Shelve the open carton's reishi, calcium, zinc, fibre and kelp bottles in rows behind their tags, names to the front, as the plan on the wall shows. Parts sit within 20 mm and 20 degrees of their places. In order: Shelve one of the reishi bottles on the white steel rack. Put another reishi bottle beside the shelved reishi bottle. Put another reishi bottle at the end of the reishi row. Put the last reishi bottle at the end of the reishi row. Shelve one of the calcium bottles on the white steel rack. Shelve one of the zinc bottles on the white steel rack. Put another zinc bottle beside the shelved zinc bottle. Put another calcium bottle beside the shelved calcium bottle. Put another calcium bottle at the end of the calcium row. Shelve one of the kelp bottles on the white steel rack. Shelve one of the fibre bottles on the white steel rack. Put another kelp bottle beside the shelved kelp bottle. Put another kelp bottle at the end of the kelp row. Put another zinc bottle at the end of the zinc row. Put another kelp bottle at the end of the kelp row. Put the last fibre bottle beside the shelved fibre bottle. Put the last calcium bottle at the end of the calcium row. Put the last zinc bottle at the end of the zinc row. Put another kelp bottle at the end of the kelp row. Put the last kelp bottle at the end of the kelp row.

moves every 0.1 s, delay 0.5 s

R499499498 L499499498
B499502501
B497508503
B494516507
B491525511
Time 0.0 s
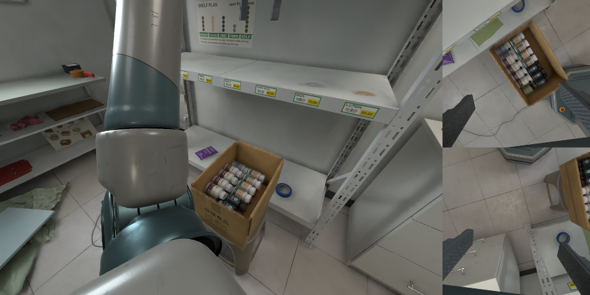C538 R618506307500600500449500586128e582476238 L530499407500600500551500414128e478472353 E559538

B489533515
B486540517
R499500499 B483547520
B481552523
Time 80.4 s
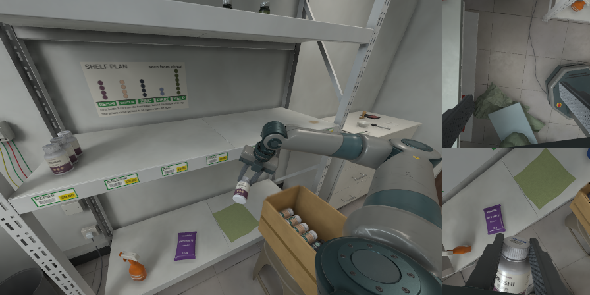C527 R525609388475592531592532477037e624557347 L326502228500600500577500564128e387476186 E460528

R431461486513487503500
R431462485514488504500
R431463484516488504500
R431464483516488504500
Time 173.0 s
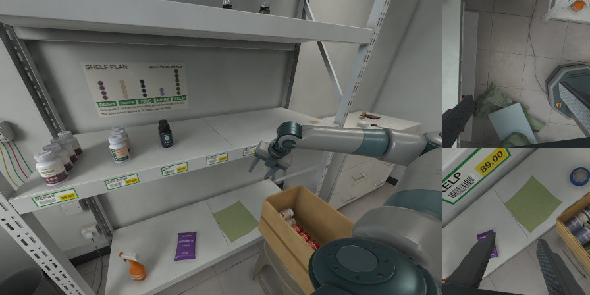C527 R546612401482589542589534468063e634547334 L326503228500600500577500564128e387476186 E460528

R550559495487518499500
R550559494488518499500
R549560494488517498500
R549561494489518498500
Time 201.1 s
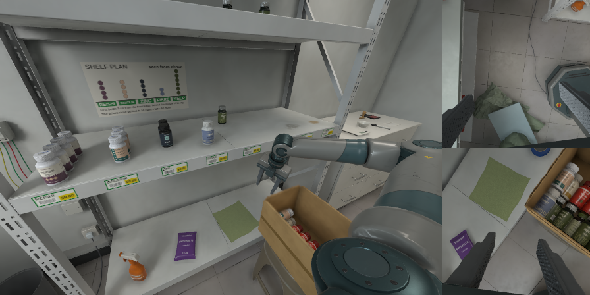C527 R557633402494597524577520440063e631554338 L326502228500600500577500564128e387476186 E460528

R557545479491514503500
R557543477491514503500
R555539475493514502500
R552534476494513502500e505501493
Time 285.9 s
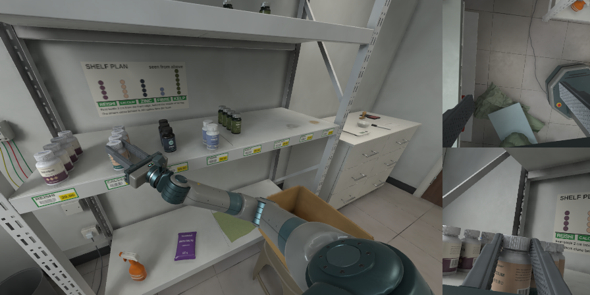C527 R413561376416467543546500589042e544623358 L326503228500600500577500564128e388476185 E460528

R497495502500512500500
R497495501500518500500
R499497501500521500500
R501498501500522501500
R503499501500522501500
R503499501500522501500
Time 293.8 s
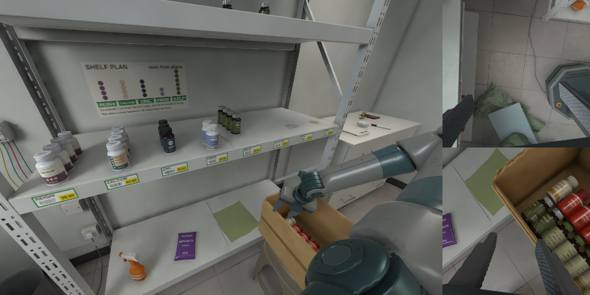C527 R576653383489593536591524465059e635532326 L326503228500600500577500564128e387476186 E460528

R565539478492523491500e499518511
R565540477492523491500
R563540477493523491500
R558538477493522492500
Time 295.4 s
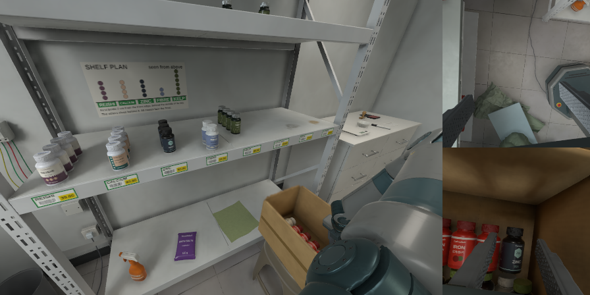C527 R639690363529596502541490409059e633546334 L326503228500600500577500564128e387476186 E460528

R498499498
hold
hold
R499499499
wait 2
R501508500500500500483
R502518500499500500500
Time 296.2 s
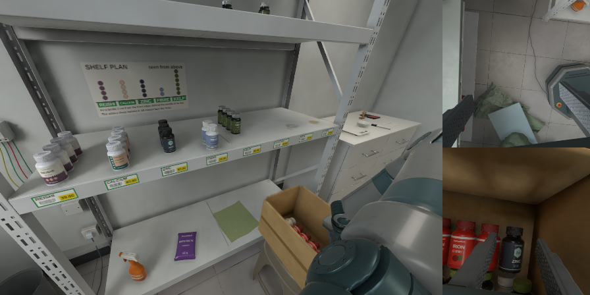C527 R639690363529596502541490409059e633546334 L326503228500600500577500564128e387476186 E460528

R504531500498500499500
R505540500498500499500
R507544499498500499500
R508544498
R509539498
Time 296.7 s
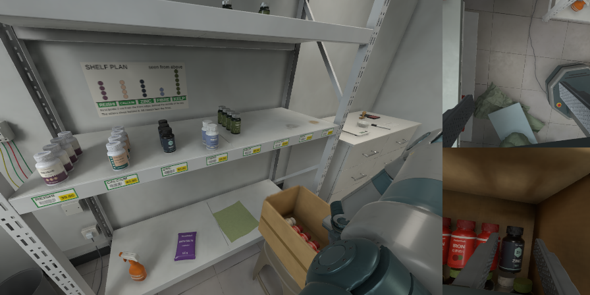C527 R639691363529596502541489409042e633546335 L326503228500600500577500564128e387476186 E460528

R508533498
R508526498
R507520499
R506516500
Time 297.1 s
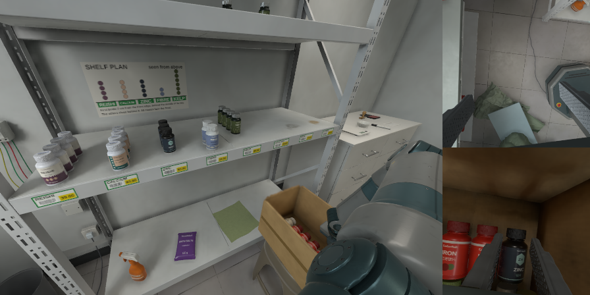C527 R640703363530595500541487410042e630556339 L326503228500600500577500564128e387476186 E460528

R505514500
R505513499
R504512499
R503508499
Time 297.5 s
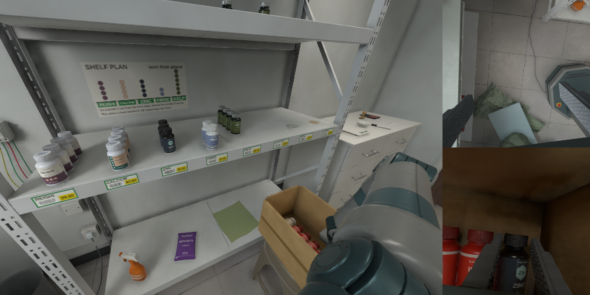C527 R643714362530595499541486410042e627566342 L326503228500600500577500564128e387476186 E460528

hold
hold
hold
hold
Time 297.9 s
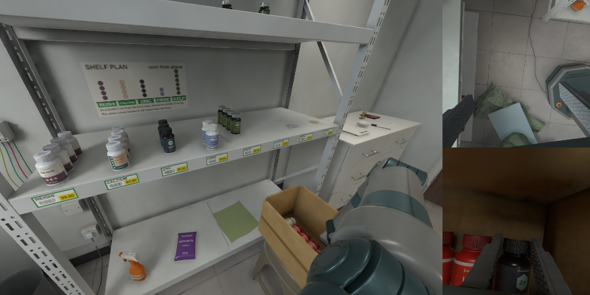C527 R645719363530595500541486410042e626571344 L326503228500600500577500564128e387476186 E460528

R500499500500499500460
R500499500500499500460
R500499500500500500490
R500499499500500500490
R500498499500500500490
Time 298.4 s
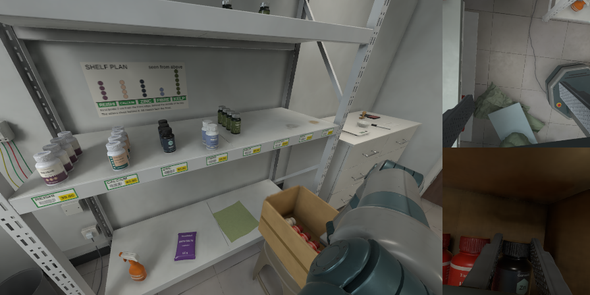C527 R645721363530595500541487410042e625574344 L326503228500600500577500564128e387476186 E460528

R500496499
R500491499
R500484499
R500476499
R500470499
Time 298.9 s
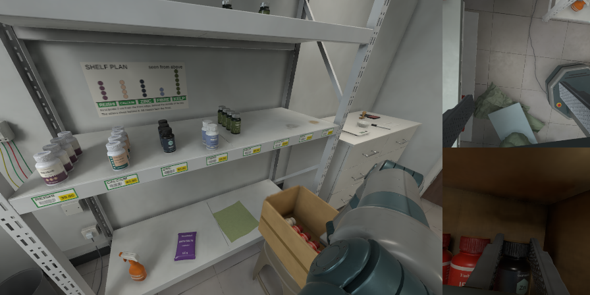C527 R645721363530595500541486410038e625574344 L326503228500600500577500564128e387476186 E460528

R500468500
R499470499
R500477499
hold
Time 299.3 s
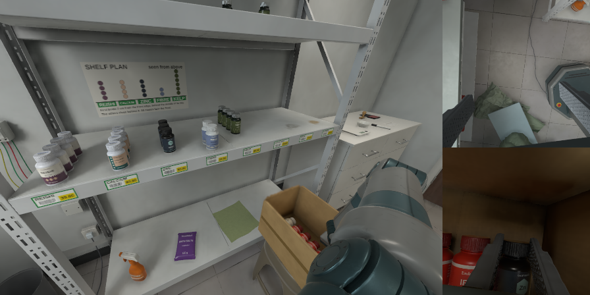C527 R645718362531595500542486410038e625572343 L326502228500600500577500564128e387476186 E460528

R500493499
hold
hold
hold
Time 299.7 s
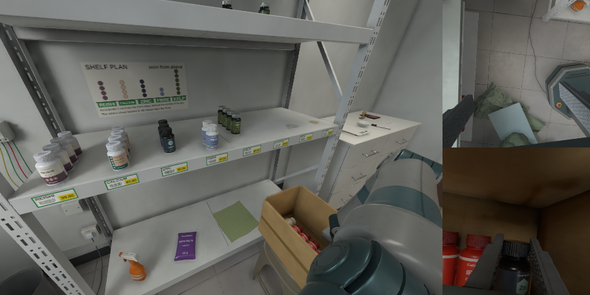C527 R645709363531595500542486410038e628564342 L326503228500600500577500564128e387476186 E460528

R496489502501498499500
R493478505503496499500
R488463510505494498500e509472488
R485452512506491498500e512465482
R481442515508489498500e514457476
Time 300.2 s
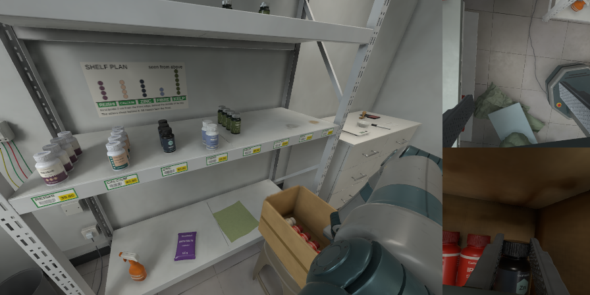C527 R645707363531595500542486410038e629560341 L326502228500600500577500564128e387476186 E460528

R479435517509487499500e514452471
R478431519509485500500e512450469
R477429520509484500500e509450469
R475429521508484500500e507451468
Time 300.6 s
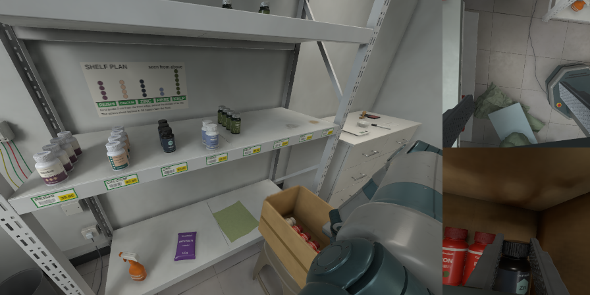C527 R643700365532595504545488412038e630556339 L326502228500600500577500564128e387476186 E460528

R473430523507484499500
R470432525506485499500
R468434526506485498500
R465437528506486497500e495469486
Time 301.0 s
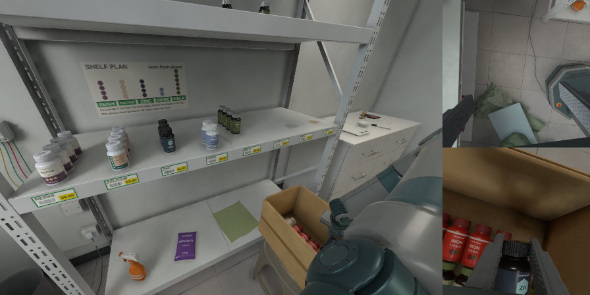C527 R636680370532593517557495418038e634542331 L326502228500600500577500564128e387476186 E460528

R463439529505486495500e494475491
R460442532505487493500
R457445533506487492500
R453449535507487491500
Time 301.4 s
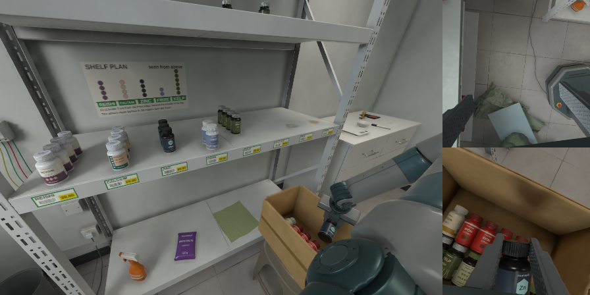C527 R628658378529591529571500429038e636527322 L326502228500600500577500564128e387476186 E460528

R451453536508487490500
R447457538510487489500e494518524
R445462538512487488500
R442466539514486488500
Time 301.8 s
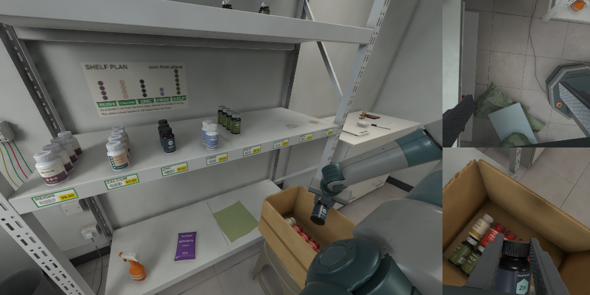C527 R616640388529588539580500440038e634518319 L326502228500600500577500564128e387476186 E460528

R441471539516486488500
R441477538518486489500
R443481535520486490500
R445486531521486491500
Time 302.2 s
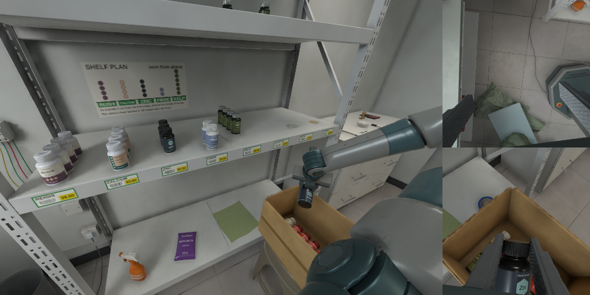C527 R600625399532580550588494452038e632517323 L326503228500600500577500564128e387476186 E460528

R447489527521485492500
R449492522522485494500
R450494517522486495500
R451495511523486496500
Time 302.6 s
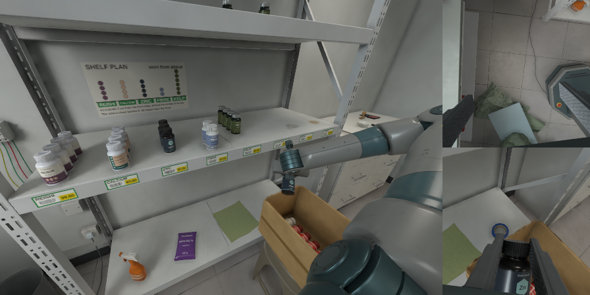C527 R582617412533566567593489465038e629530334 L326503228500600500577500564128e387476186 E460528

R451496506523486497500
R451495499523486497500
R450494492523487498500
R448491484524488498500
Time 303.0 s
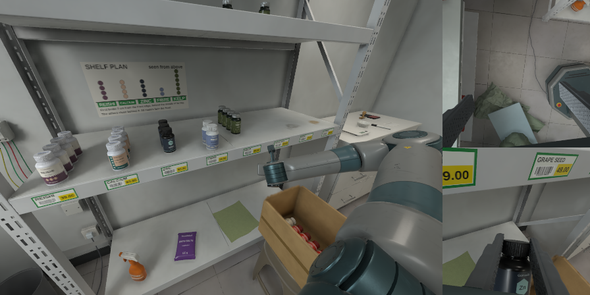C527 R565614420526547585597488477038e626550344 L326503228500600500577500564128e387476185 E460528

R447490477524489499500
R444486469525490500500
R443483462525490500500e468565499
R442479457525492501500e463564499
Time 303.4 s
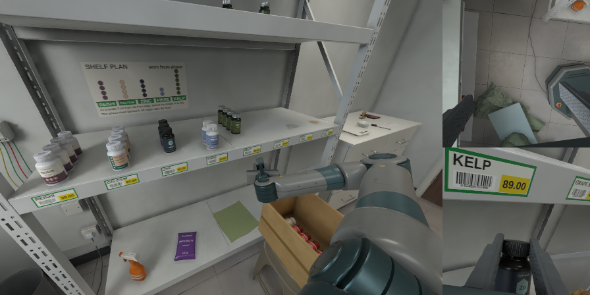C527 R550613423514524596599488489038e622569348 L326503228500600500577500564128e387476185 E460528

R442475454524493501500
R443471453522495502500
R444467453520497502500
R445463455518498502500
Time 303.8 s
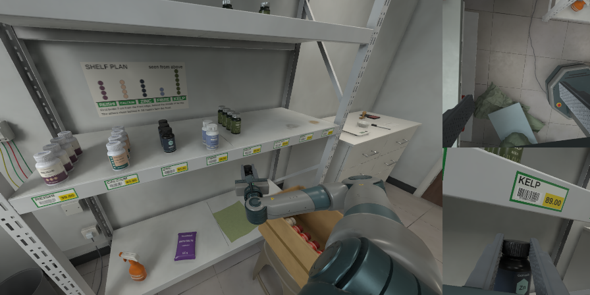C527 R533610416502499600599489498038e616589349 L326503228500600500577500564128e387476185 E460528

R447460457516500503500e440553494
R449456459514501503500e435548494
R450453461512502503500
R452450464510502503500
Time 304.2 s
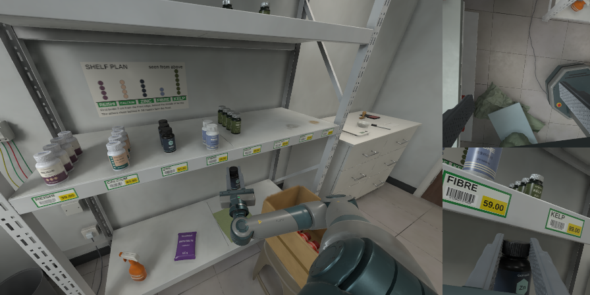C527 R515603402496474597599490502038e604609348 L326503228500600500577500564128e387476185 E460528

R453448467507501503500e424527497
R456444472505501503500e422523495
R457442478502500503500
R459440487500499503500
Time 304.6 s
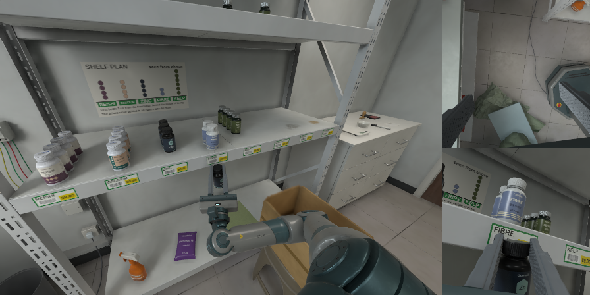C527 R498590389497459591600492500038e585626347 L326503228500600500577500564128e387476185 E460528

R459442498497498503500
R458449512494497502500e430478515
R457458525491495502500e439473516
R457473535488495501500e451473514
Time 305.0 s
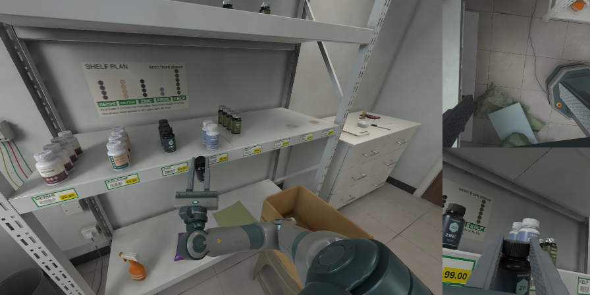C527 R483574379500452588600496497038e561636346 L326503228500600500577500564128e388476186 E460528

R460487541486495501500e462478510
R467503539487496501500e476486506
R476514533490497501500e489495502
R485519524
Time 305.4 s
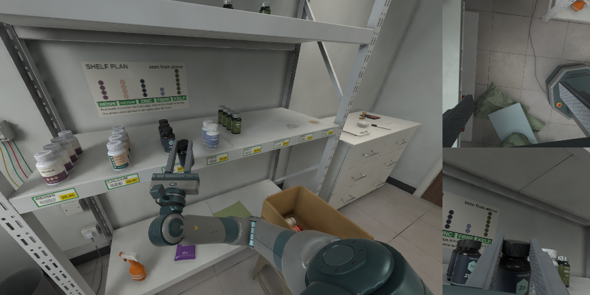C527 R470557379500456590600499499038e536635347 L326503228500600500577500564128e388476186 E460528

R492519516
R497514508
R500508504499499500500
hold
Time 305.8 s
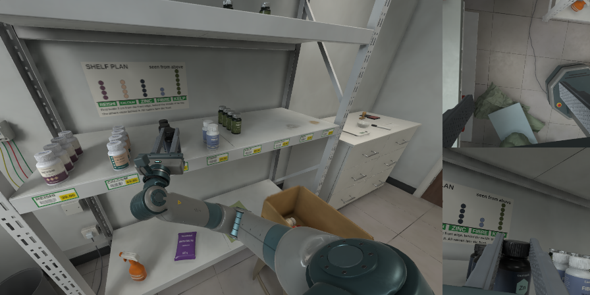C527 R457553391497468595600500503038e522627351 L326503228500600500577500564128e388476185 E460528

hold
hold
hold
hold
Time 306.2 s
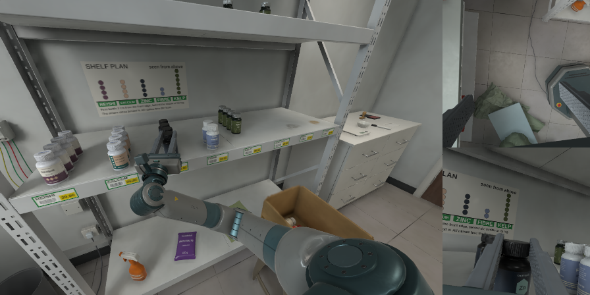C527 R454558396496472596600501504038e522628350 L326502228500600500577500564128e388476185 E460528

R503499500
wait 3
R502499500
hold
hold
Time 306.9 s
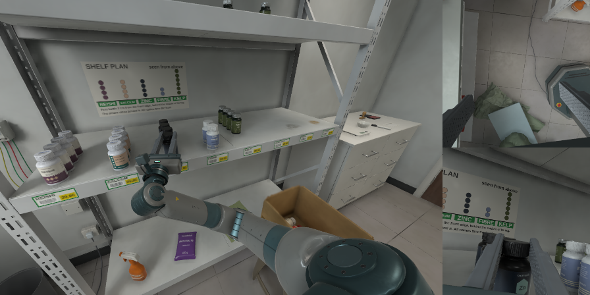C527 R454559396495472596600501505038e523628350 L326503228500600500577500564128e388476185 E460528

R502499500500500500513
hold
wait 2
R502497495
R502493486
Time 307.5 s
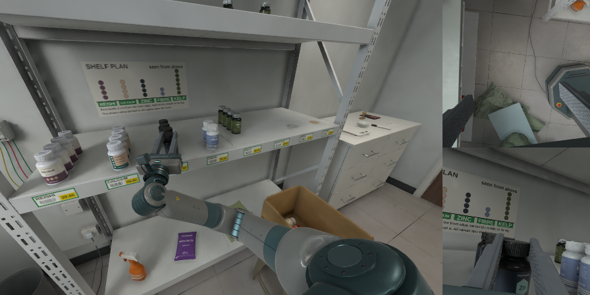C527 R454559396495472596600501505038e523628350 L326503228500600500577500564128e388476185 E460528

R503490476501500500500
R505491470502500501500
R509499469503499501500
R515512471505497502500
R522527475506496503500
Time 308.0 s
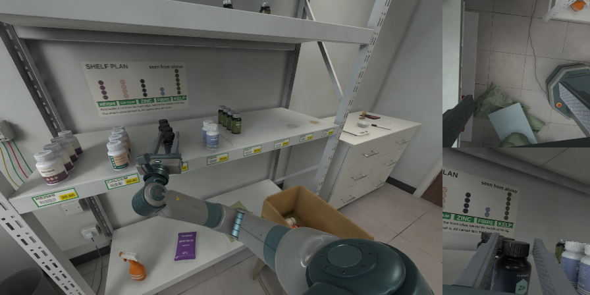C527 R454559396495472596600501505051e523628350 L326503228500600500577500564128e388476185 E460528

R529542479506495504500
R534552484505495504500e568528484
R537558490503494504500e577523484
R539560497501494504500e582515485
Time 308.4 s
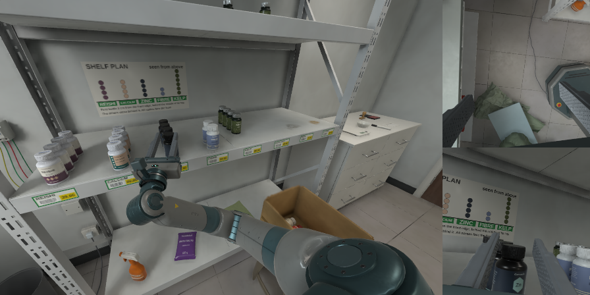C527 R456557387495470595600501506051e520629349 L326503228500600500577500564128e388476185 E460528

R541561504499493504500e584507486
R542561511496493503512
R542560518494492503500
R543557526491492502500
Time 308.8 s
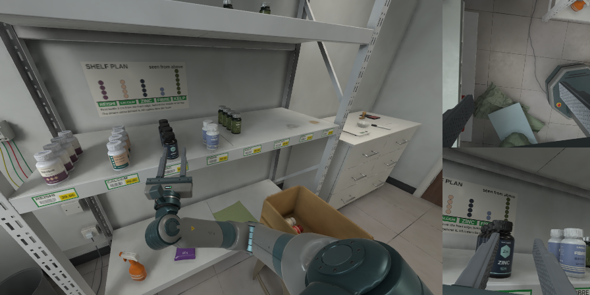C527 R464570380491464593599504512051e534638344 L326502228500600500577500564128e388476186 E460528

R544554532488492501500
R545551537485493501500e573461504
R546548540481494501500
R547545542478496500500
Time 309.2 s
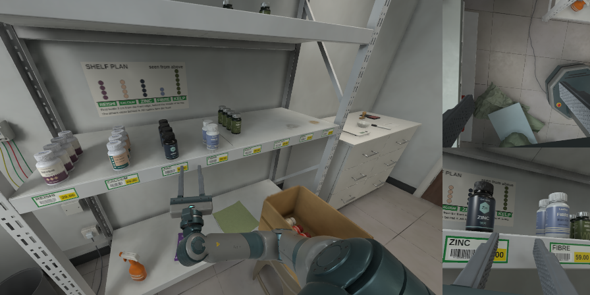C527 R476589382485465592598508519063e561641340 L326503228500600500577500564128e388476186 E460528

R548542542476497500500
R548538539475499500500
R547534535474501500500
R546530530473503500500
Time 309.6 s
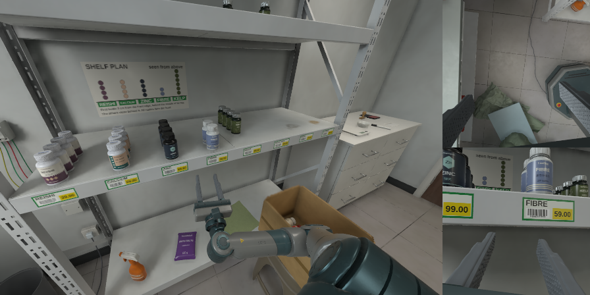C527 R489606392477476594596513527063e586634338 L326502228500600500577500564128e387476186 E460528

R545526525473505499500
R544524520474507499500
R543522516475508499500
R543521512475510500500
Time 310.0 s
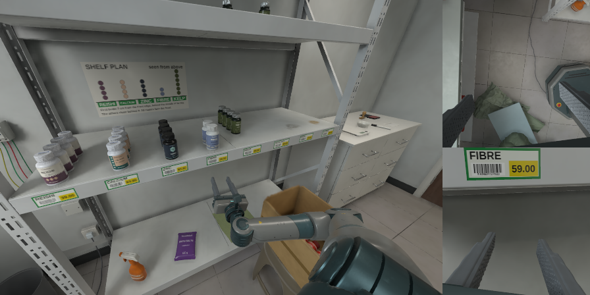C527 R504620405473500596594520526063e605617341 L326503228500600500577500564128e387476186 E460528

R543519510475511500500
R543518506476512501500
R544517504476512501500
R545517501477513501500
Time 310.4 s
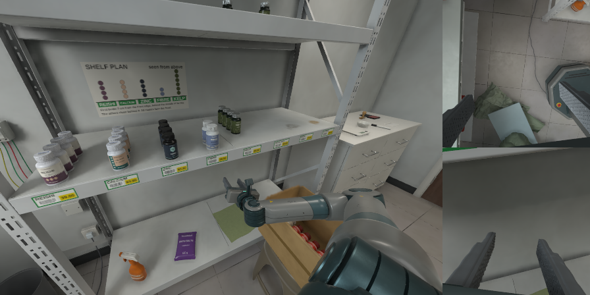C527 R518629413478527594596525515063e615598344 L326503228500600500577500564128e387476186 E460528

R545517499477514501500
R546517496478515502500
R547518495478515503500
R547519493479516504500
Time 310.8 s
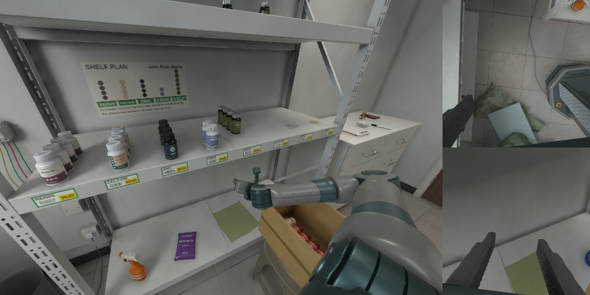C527 R531635417488551585596527497063e620583346 L326503228500600500577500564128e387476186 E460528

R548520491479516505500
R549522490480517505500
R550524489481517506500
R550527488482517507500
